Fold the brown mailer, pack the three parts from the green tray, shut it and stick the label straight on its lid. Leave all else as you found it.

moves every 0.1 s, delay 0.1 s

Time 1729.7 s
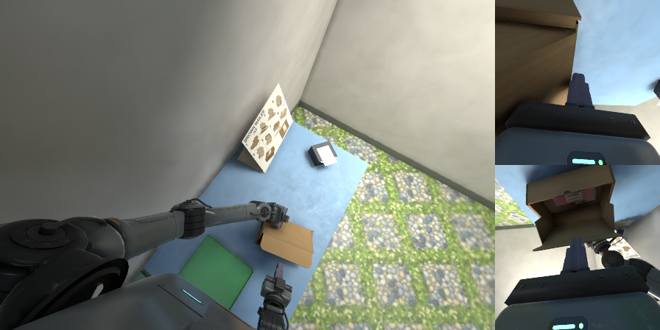C570 R533711222528571565408500539000e555632123 L548753273538592504538480590000e457646260

R504502507500499500500 L499501500500499499500
R508503515500497500500 L497501500500498499500
R508505516 L497501500501498500500
R504508510500499500500 L498501500
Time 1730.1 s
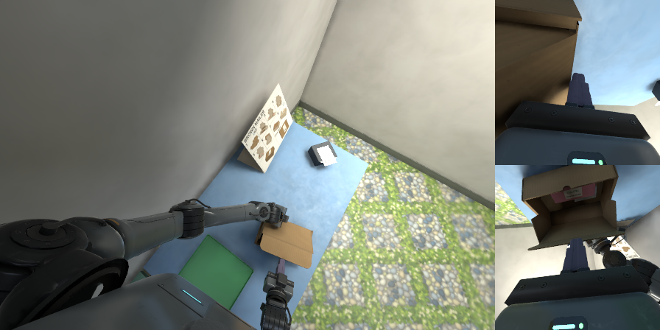C570 R535712227526571566407500537000e557633125 L547753273539592505537480591000e456646260

R501513503
R499516496
R498518496
R498519496
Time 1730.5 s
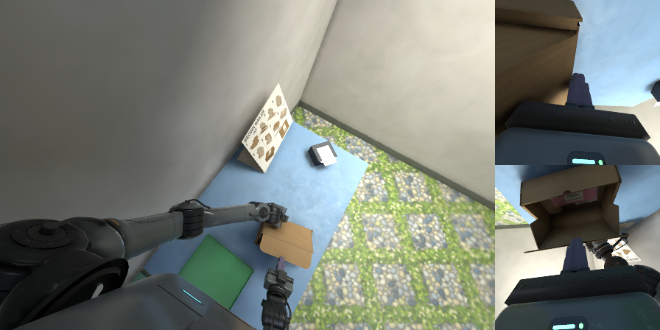C570 R535718227526571566407500537000e556635127 L547753273538592505536480591000e456646260

R498519498e498505507
R499519499 L500500500501500499500
R500519501499500500500 L500500500502500499500
R501520503498500501500 L500500500502500499500
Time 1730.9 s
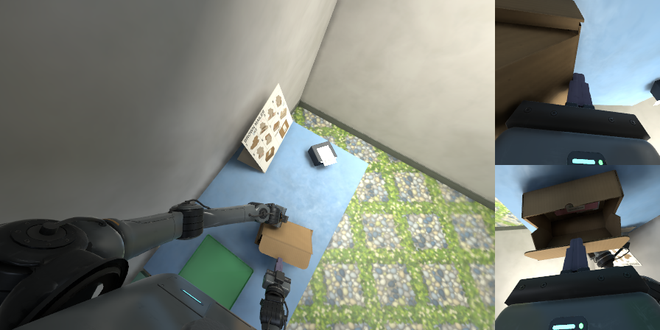C570 R535726226526571566407500537000e555637130 L547753273539592506536479591000e455647260

R502521505497500501500 L500500501503500499500
R502522506496500501500 L500501501504500498500
R502521506495500502500 L500501501505500498500
R503519507493500503500 L500501501506500498500
